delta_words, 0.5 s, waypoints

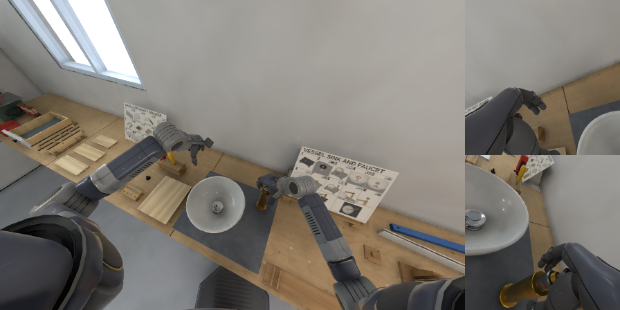R 154 659 340, 1 100 0, -54 0 84, 55, tips 15 12 125, 24 81 125, 6 81 125, -10 41 66, -21 38 59. L -147 505 432, 0 100 0, -12 0 -99, 69, tips 15 -5 125, 24 -88 126, 6 -88 125, -10 -40 66, -21 -39 60. Base. Camera 1679, 0 76 65, 100 0 0

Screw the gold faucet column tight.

R right 2 down 2 near 2 ccw 59t500500500i500500500m500500500r500500500l500500500 L near 1 tipaway 0 open 1t500500500i500500500m500499500r500500500l500500500 B499500500
